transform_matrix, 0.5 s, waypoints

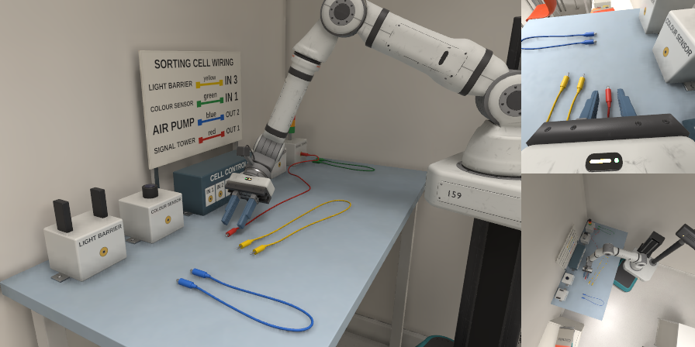R 498 -409 31, 74 24 -63, 31 -95 0, 34. Base. Camera 1032 271 406, -65 -71 -29, -74 67 -1
matrix: 0.595 0.309 0.742 0.498 0.194 -0.951 0.241 -0.409 0.780 0.001 -0.626 0.031; gripper: 0.034
base: 0.000 0.000 0.000

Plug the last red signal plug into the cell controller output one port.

matrix: 0.595 0.308 0.743 0.504 0.194 -0.951 0.239 -0.407 0.780 0.002 -0.626 0.016
